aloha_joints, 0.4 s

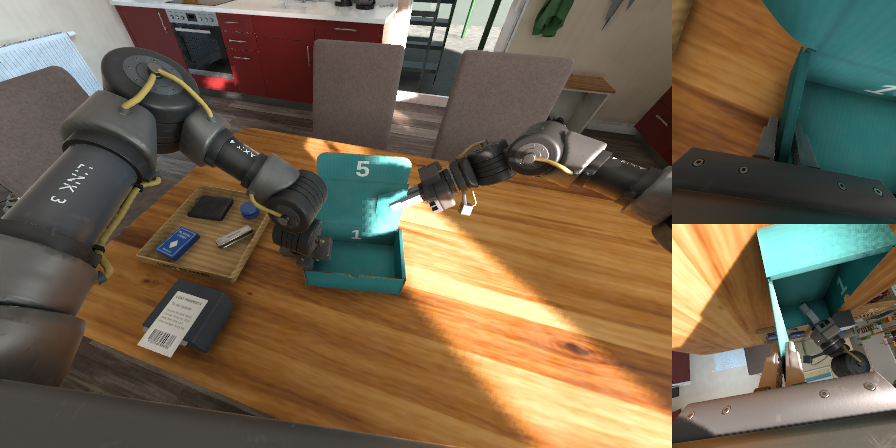R joints 84 37 -87 89 -45 30 61, 575 -81 923, -6 82 -57, -100 -6 3, 6. L joints 102 9 -125 118 -61 -26 16, 495 115 787, 38 0 -93, 0 -100 0, 19. Torso joints 649. Base. Camera 129 9 1342, 66 8 -75, 11 -99 0
[1.774, 0.157, -2.186, 2.054, -1.066, -0.451, 0.271, 0.17, 1.471, 0.641, -1.522, 1.552, -0.778, 0.530, 1.058, 0.06, 0.649, 0.000, 0.000, 0.000]

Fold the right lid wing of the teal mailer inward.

[1.978, 0.222, -2.123, 2.229, -1.128, -0.281, 0.494, 0.24, 1.468, 0.637, -1.524, 1.551, -0.776, 0.524, 1.058, 0.00, 0.649, 0.000, 0.000, 0.000]
